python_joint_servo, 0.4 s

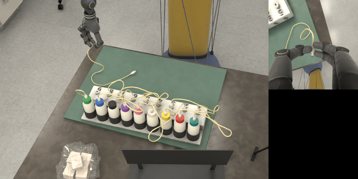R joints 125 65 -131 112 -73 2 -99, 692 -524 177, 13 -6 -99, -61 -79 -3, 2, tips 0 -14 160, 15 7 160, -15 13 161. Torso joints 785. Base. Camera 2120 -38 1548, -63 -13 -77, -10 99 -8
arm.servo_j([2.174, 1.140, -2.289, 1.948, -1.280, 0.028, -1.734])
arm.gripper.move(0.002)
arm.move_thumb(0.000, -0.014, 0.160)
arm.move_index(0.015, 0.007, 0.160)
arm.move_middle(-0.015, 0.013, 0.161)
torso.move(0.785)
base.move(0.000, 0.000, 0.000)

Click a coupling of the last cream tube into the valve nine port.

arm.servo_j([2.114, 1.181, -2.192, 1.957, -1.225, -0.068, -1.278])
arm.gripper.move(0.000)
arm.move_thumb(0.000, 0.002, 0.150)
arm.move_index(0.015, -0.004, 0.153)
arm.move_middle(-0.015, -0.001, 0.153)
